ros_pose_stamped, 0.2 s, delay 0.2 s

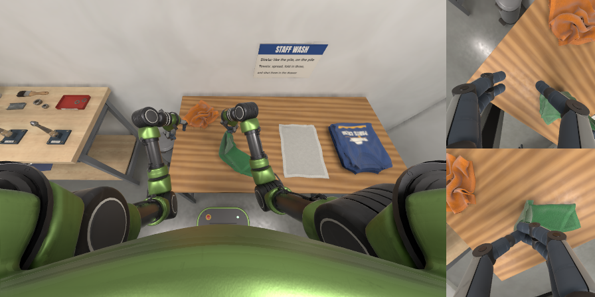R 566 -31 1065, 14 0 -99, -50 -87 -7, 0, tips 0 -2 140, 12 2 143, -12 7 146. L 531 238 1081, 14 0 -99, 61 -79 9, 49, tips 0 34 145, 12 -33 147, -12 -33 147. Base. Head 0 63. Camera 98 1 1747, 45 0 -89, 0 -100 0
right_pose: {position: {x: 0.5658, y: -0.0313, z: 1.0649}, orientation: {x: -0.964, y: 0.259, z: -0.067, w: 0.018}}
right_gripper: {position: 0.0000}
right_thumb: {thumb_x: 0.0000, thumb_y: -0.0016, thumb_z: 0.1404}
right_index: {index_x: 0.0115, index_y: 0.0024, index_z: 0.1434}
right_middle: {middle_x: -0.0115, middle_y: 0.0072, middle_z: 0.1457}
left_pose: {position: {x: 0.5309, y: 0.2379, z: 1.0806}, orientation: {x: 0.944, y: 0.324, z: 0.066, w: 0.022}}
left_gripper: {position: 0.0495}
left_thumb: {thumb_x: 0.0000, thumb_y: 0.0339, thumb_z: 0.1451}
left_index: {index_x: 0.0115, index_y: -0.0326, index_z: 0.1466}
left_middle: {middle_x: -0.0115, middle_y: -0.0328, middle_z: 0.1466}
base: {forward: 0.0000, left: 0.0000, turn_left: 0.000}
head: {pan: -0.002, tilt: 1.099}

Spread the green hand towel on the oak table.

right_pose: {position: {x: 0.5647, y: -0.0316, z: 1.0210}, orientation: {x: -0.964, y: 0.259, z: -0.067, w: 0.018}}
right_thumb: {thumb_x: 0.0000, thumb_y: 0.0111, thumb_z: 0.1330}
right_index: {index_x: 0.0115, index_y: -0.0086, index_z: 0.1374}
right_middle: {middle_x: -0.0115, middle_y: -0.0088, middle_z: 0.1373}
left_pose: {position: {x: 0.5299, y: 0.2376, z: 1.0363}, orientation: {x: 0.943, y: 0.324, z: 0.066, w: 0.022}}
left_gripper: {position: 0.0499}
left_thumb: {thumb_x: 0.0000, thumb_y: 0.0342, thumb_z: 0.1452}
left_index: {index_x: 0.0115, index_y: -0.0329, index_z: 0.1467}
left_middle: {middle_x: -0.0115, middle_y: -0.0331, middle_z: 0.1466}
base: {forward: -0.0001, left: -0.0001, turn_left: 0.000}
